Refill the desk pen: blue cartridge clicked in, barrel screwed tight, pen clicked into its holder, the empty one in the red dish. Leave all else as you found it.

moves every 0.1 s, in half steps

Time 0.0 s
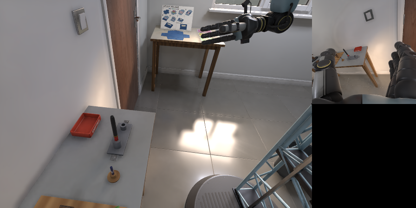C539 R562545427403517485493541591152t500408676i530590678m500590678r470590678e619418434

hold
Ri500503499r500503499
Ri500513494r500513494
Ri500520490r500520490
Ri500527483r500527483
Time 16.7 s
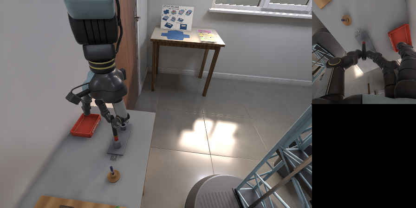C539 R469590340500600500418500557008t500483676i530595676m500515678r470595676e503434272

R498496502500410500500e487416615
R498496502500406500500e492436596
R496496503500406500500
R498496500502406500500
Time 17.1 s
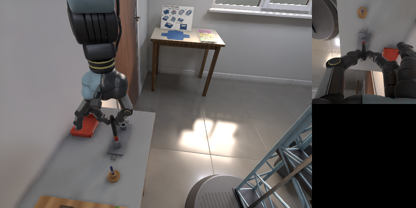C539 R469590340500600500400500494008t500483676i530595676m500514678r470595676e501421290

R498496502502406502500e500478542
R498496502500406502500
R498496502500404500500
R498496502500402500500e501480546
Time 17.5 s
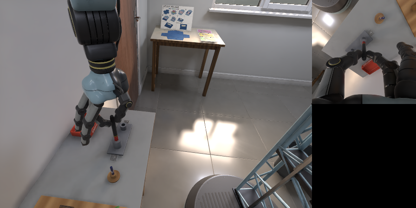C539 R469590340500600500426500433008t500483676i530595676m500515678r470595676e501417300

R496496503500402500500
R496496501500408500500
R496496503500422500500
R498496502500444502500
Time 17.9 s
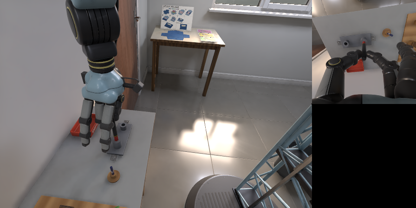C539 R469590340501600499477500403008t500484676i530595676m500515678r470595676e501414309

R498496500500470502500
hold
hold
Rt500513495m500480491
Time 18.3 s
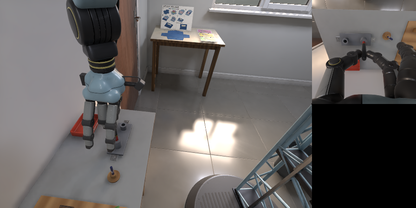C539 R469590340500600499486499401008t500483676i530595676m500515678r470595676e502413312

Rt500506498m500491497
Rt500499500m500500501
R496496501500506500500m500501500
R498498500500524500500t500499500e500502476
R500500500500548500500t500499500m500500499
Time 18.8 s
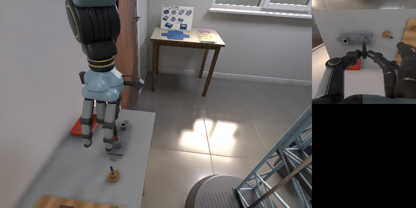C539 R469589341500600499480499402012t500482676i530595676m500517679r470595676e502413311

R502500498500574500500t500498500m500501499
R500500500500590498500t500494500i500507497m500506499r500507497
R500500500500598498500t500493500i500518490r500518490e497522440
R500502500500598500500t500495500i500520488m500504500r500520488
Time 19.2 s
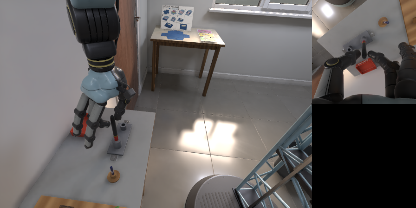C539 R469589341500600500429500430020t500478676i530602673m500521678r470602673e501416301

R500500498500596500500i500517488r500517488e500522447
R502500502500594500500i500513490r500513490
R500500500500592500500i500509493r500509493e501522451
R500500500500592500500
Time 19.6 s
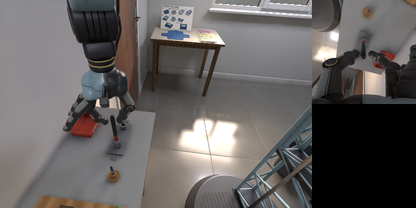C539 R469589341500600500400500490024t500475676i530622659m500523678r470622659e501420291

R500500500500592500500i500503498r500503498e503528449
R502502500500590500500e503532451
R502500498498590500500e504526457
R500500500498590500500
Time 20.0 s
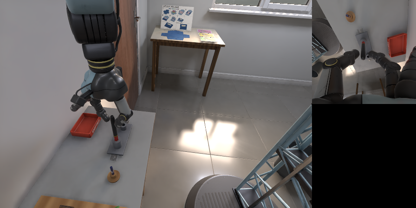C539 R469589340500600500415500552024t500475676i530625657m500523678r470625657e502425282

R500500502500588500500
R500500502500588500500e503516477
R500500498500588500500
R502500498500590500500e503518477
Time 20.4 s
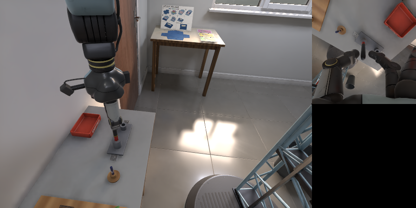C539 R469589340500600500462500593024t500475676i530625657m500523678r470625657e503429278

R500500502500590500500
R500500500498588500500e502514484
R500500500498586500500
R500500500500584500500e502514486
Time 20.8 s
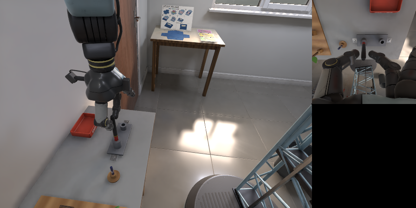C539 R469589341500600500524500597024t500475676i530625657m500523678r470625657e503431274

R500500500500584498500
R500500500500584498500e503516481
R500500500500586500500
R502500500500586500500
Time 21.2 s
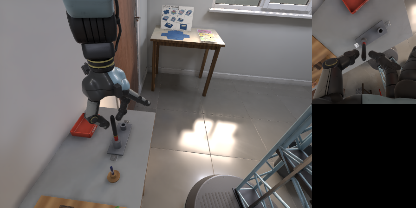C539 R469589341500600500575500566024t500475676i530625657m500523678r470625657e504434271

R500500500500584500500e503506490
R500500500500584500500
R500500500500584500500e502512488
R500500500500586500500
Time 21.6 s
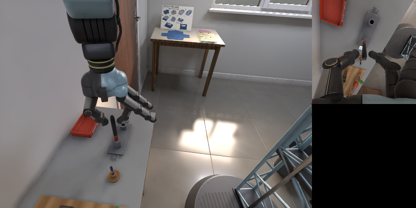C539 R469589340500600500599500512024t500475676i530625657m500523678r470625657e504435270

R500500500500580500500e501514492
R500500500500570500500
R500500500500548500500
R500500500500524500500
